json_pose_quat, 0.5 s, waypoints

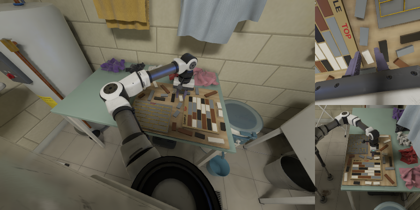R 743 34 855, 0 -1 -100, -9 100 -1, 32. Base. Camera 244 24 1320, 62 20 -76, 31 -95 0
{"arm": {"position": [0.743, 0.034, 0.855], "rotation": [0.000, -0.048, 0.999, -0.003], "gripper": 0.032}, "base": [0.000, 0.000, 0.000]}

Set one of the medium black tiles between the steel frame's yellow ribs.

{"arm": {"position": [0.776, 0.080, 0.837], "rotation": [0.005, -0.055, 0.998, 0.001]}}
